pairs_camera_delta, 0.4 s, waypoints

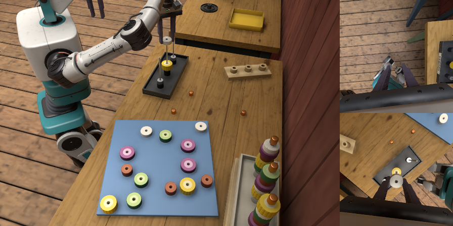R -14 -338 1210, 0 68 73, -93 27 -24, 44. L -361 -494 1321, 1 68 74, 97 16 -16, 40. Base. Camera 870, 0 -68 -73

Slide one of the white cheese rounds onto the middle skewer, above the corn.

R: position x=+0 y=+39 z=+42 rotation rx=-0.1 ry=+0.0 rz=+0.1 grip=-5 | L: position x=+0 y=+0 z=+0 | base forward=+0 left=+0 turn_left=+0.0
